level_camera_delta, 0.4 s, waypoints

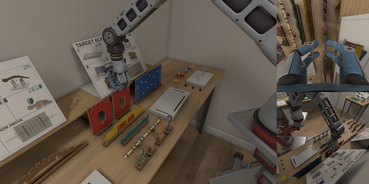R -103 407 679, 1 100 -1, -79 1 61, 20, tips 18 -18 147, 18 18 146, -18 18 146, -18 -18 146. Base. Camera 1387, -1 55 84, 100 2 0

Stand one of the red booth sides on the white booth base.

R493543506500500500491t500505500i500496500m500496500r500504500 B500500500
